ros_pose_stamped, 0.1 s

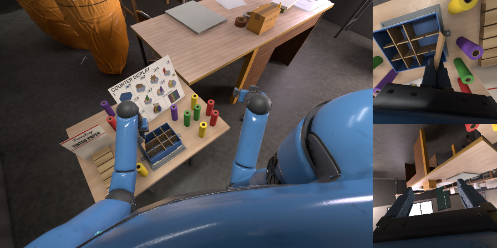R 475 -458 1191, 68 -42 -60, 52 85 0, 94. L 497 64 1051, 3 0 -100, 14 99 0, 7. Base. Camera 94 -23 1755, 48 -17 -86, -34 -94 0
right_pose: {position: {x: 0.4749, y: -0.4579, z: 1.1915}, orientation: {x: 0.242, y: 0.861, z: -0.123, w: 0.430}}
right_gripper: {position: 0.0940}
left_pose: {position: {x: 0.4967, y: 0.0644, z: 1.0506}, orientation: {x: 0.070, y: 0.997, z: -0.001, w: 0.013}}
left_gripper: {position: 0.0066}
base: {forward: 0.0000, left: 0.0000, turn_left: 0.000}

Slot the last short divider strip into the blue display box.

right_pose: {position: {x: 0.4748, y: -0.4578, z: 1.1915}, orientation: {x: 0.242, y: 0.861, z: -0.123, w: 0.430}}
left_pose: {position: {x: 0.4843, y: 0.0456, z: 1.0367}, orientation: {x: -0.004, y: 1.000, z: -0.003, w: 0.008}}
left_gripper: {position: 0.0000}
base: {forward: 0.0000, left: -0.0002, turn_left: 0.000}
